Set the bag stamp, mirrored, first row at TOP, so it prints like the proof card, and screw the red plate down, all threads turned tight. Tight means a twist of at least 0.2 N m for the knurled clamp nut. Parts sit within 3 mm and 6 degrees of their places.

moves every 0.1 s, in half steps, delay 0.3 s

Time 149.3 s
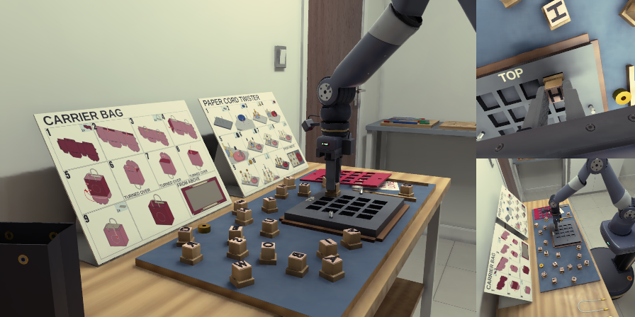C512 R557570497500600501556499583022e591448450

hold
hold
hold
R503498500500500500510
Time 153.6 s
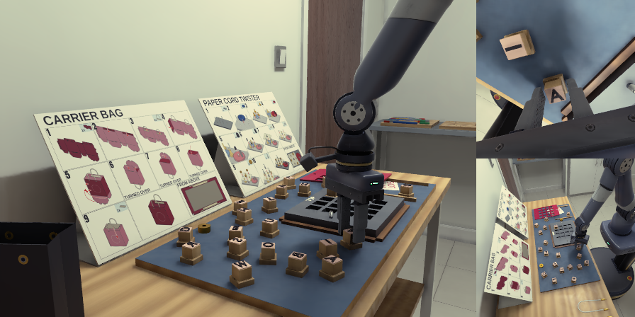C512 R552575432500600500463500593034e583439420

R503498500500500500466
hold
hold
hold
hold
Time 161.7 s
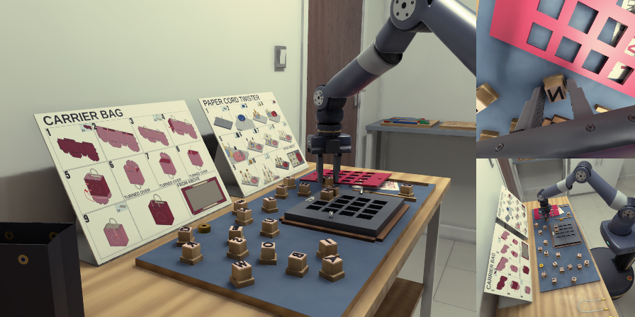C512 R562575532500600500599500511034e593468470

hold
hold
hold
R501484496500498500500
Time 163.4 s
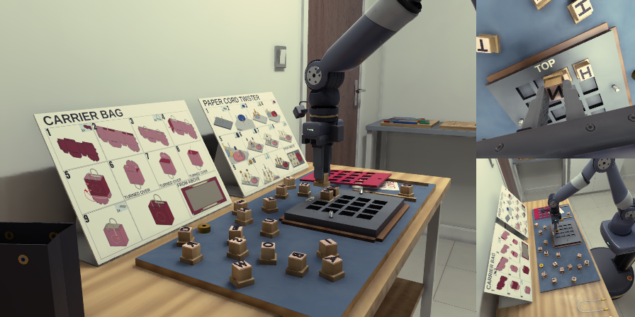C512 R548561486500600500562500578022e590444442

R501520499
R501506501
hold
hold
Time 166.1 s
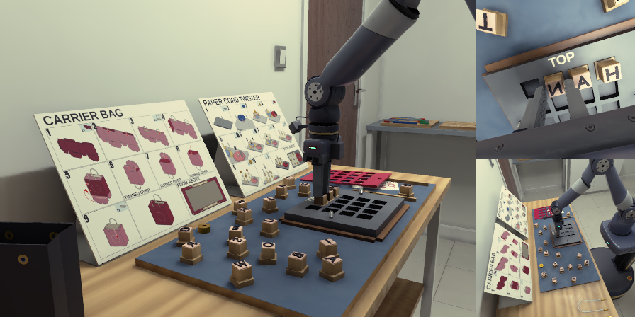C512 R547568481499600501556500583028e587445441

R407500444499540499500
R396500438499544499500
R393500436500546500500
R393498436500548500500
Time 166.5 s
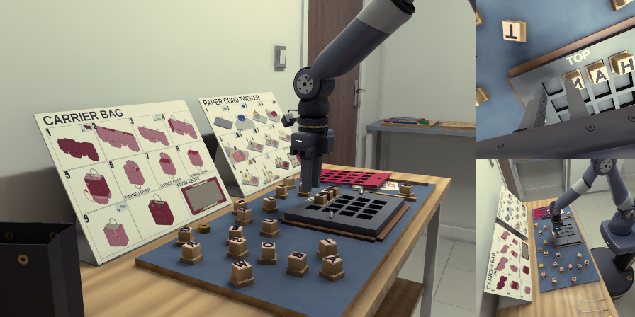C512 R540565477499600501564500577028e584445438

R390498436499548501500
R393498436499548501500
R391498434499550501500
R394500437501548501500
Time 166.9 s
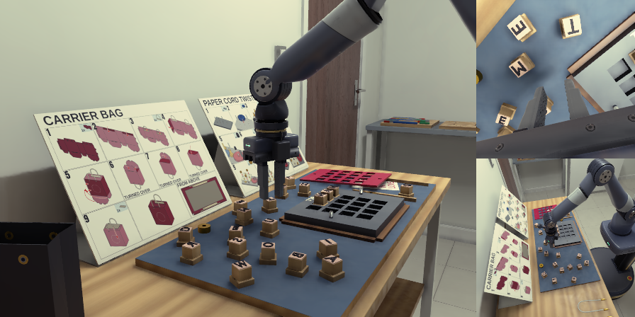C512 R517565463500600501586499551028e571451431

R400504440501544501500
R407510444499540501500
R434518462499530501500
R461522477500520503500
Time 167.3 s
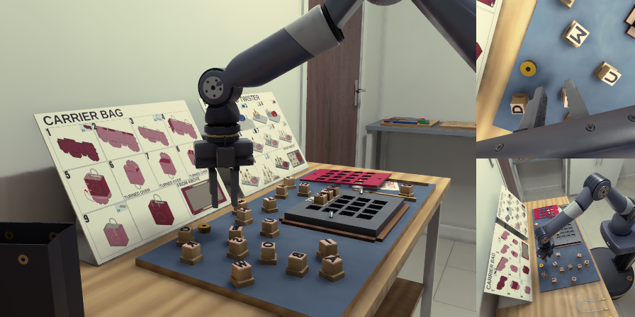C512 R492565449501600500599499517028e558462424

R484514490
hold
R503498503500500500500
R504498501
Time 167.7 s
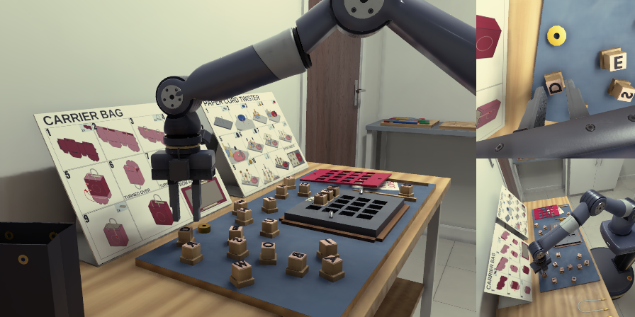C512 R475568438501600500600499490028e549474420

hold
hold
hold
R503496503
hold
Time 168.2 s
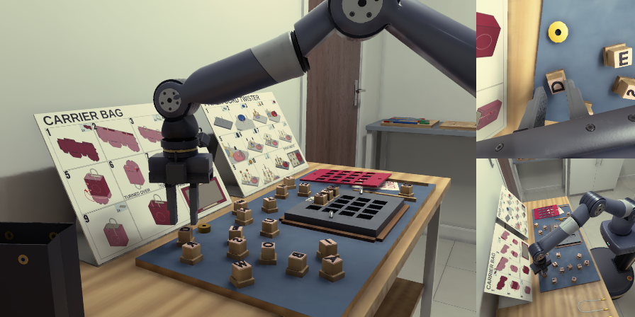C512 R473569437500600500599500488028e548475420

R503498503
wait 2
R504508499500500500506
R504516496
R504522496
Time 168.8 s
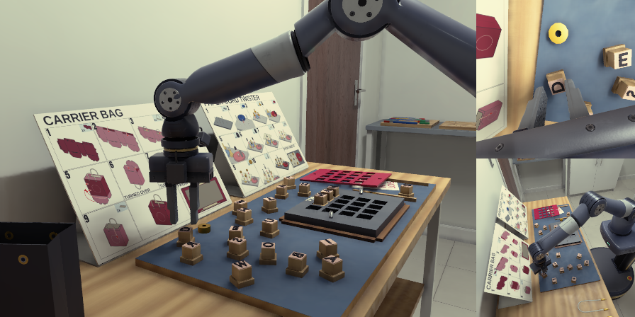C512 R474569438500600500599500488028e549475420

R504522499
R503514500
R501508501
hold
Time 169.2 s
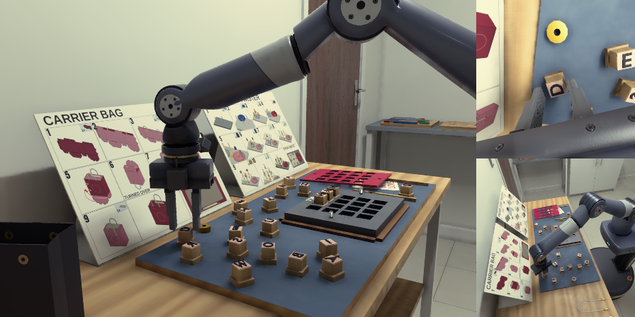C512 R474573437500600500599500488034e548476420

R503500500
R503498500
hold
R503498500499500501466
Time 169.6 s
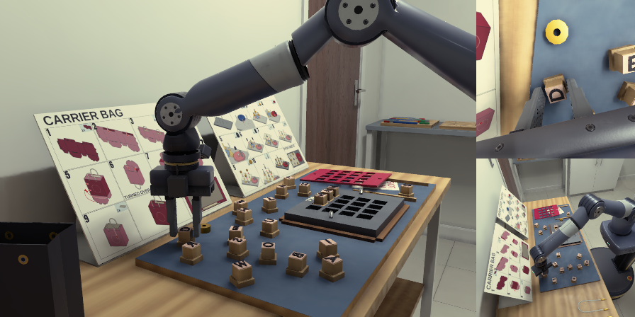C512 R474575437500600500599500488034e547477420

hold
hold
hold
hold
hold
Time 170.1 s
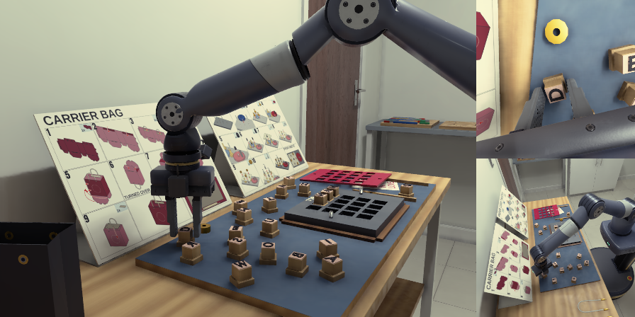C512 R474575437500600500599500488034e547477420

hold
hold
R501496501
R506482503500498500500
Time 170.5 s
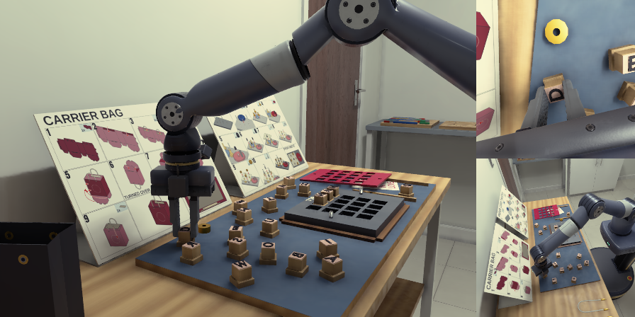C512 R474575437500600500599500488023e547477420

R513466507500490500500
R531442516500466500500
R551430527500442500500
R571442538500422500500
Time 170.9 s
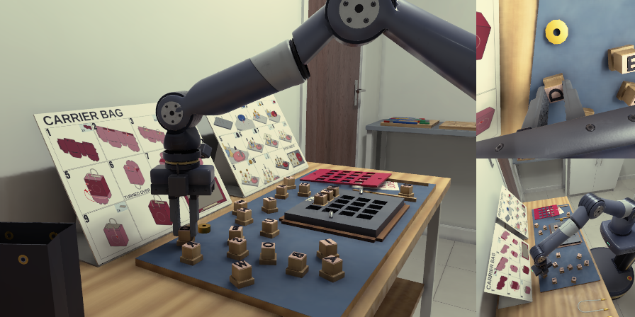C512 R474574437500600500599500489022e548476420

R586468544499408499500
R589486546499400499500
R589496546500400500500
R589500546500400500500
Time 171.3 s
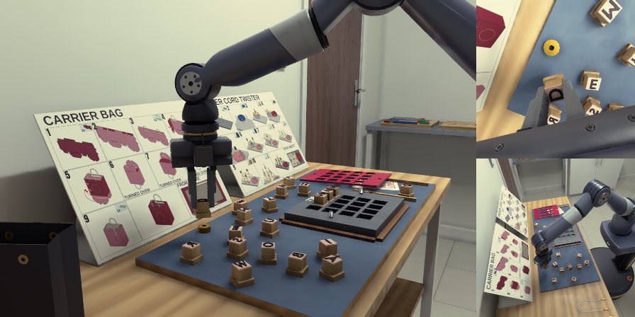C512 R482563441499600500598501520022e557463422

R589498546500398500500
R587498545500400500500
R590498545500398500500
R587498545500400500500
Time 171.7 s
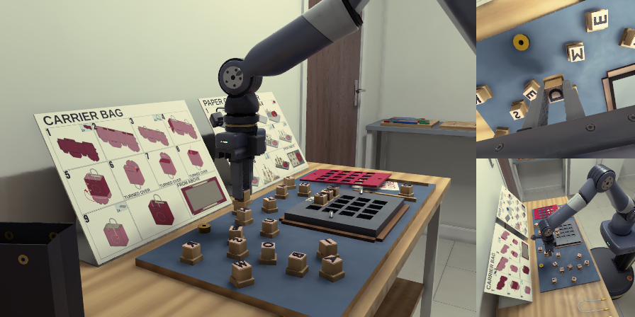C512 R501560452500600500558500582022e568452427

R587500545499400499500
R587510545500402500500
R580520541500410500500
R557528530500432500500
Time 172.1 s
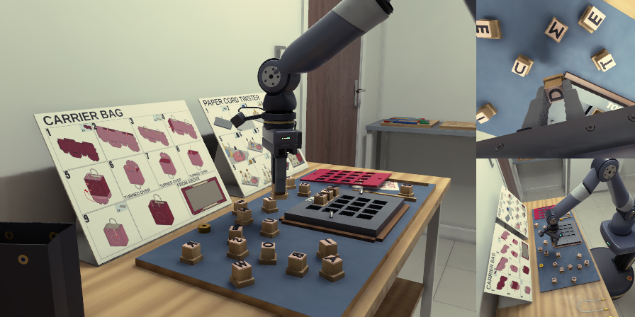C512 R523560463499600500476500597022e578446431

R537532519500454500500
R517520508501478499500
hold
hold
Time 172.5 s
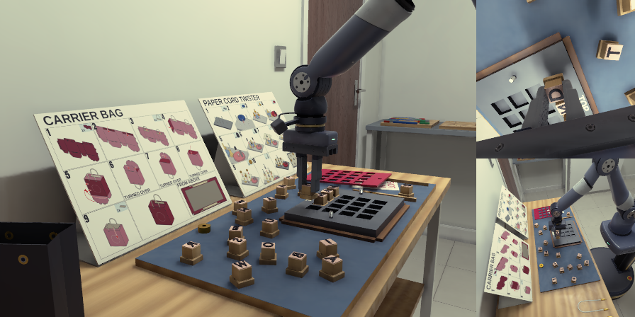C512 R539565472500600499422500563022e584444436

hold
hold
hold
hold
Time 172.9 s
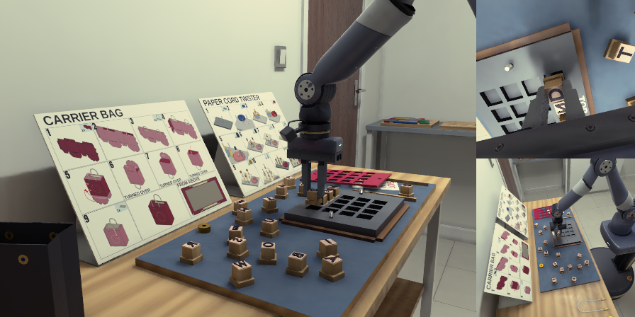C512 R541567473501600500416500555022e584445438

hold
R501502499
R503506500500500503500
R503510500
R503510500
R501510499
R501510499
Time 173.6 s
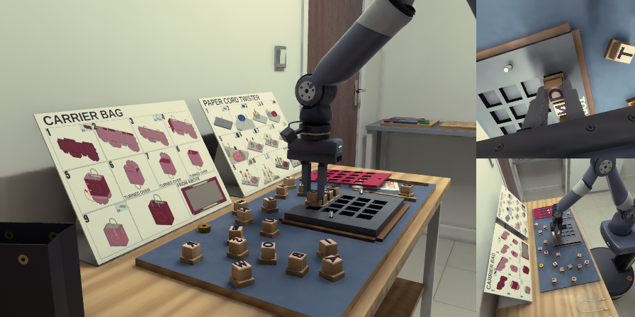C512 R541568473499600500416500555022e584445438

R503510500
R501510501
R500508500
hold
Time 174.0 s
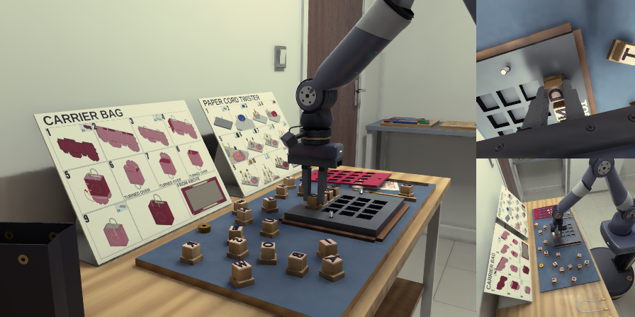C512 R541571473499600500416499555022e583446439

hold
R503498500501500501510
R503498500500500500506
hold
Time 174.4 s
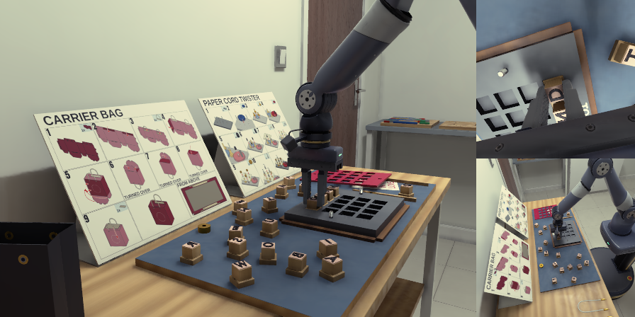C512 R541572473499600500416500555022e582447440

hold
R500496500
R500484500
R501470499
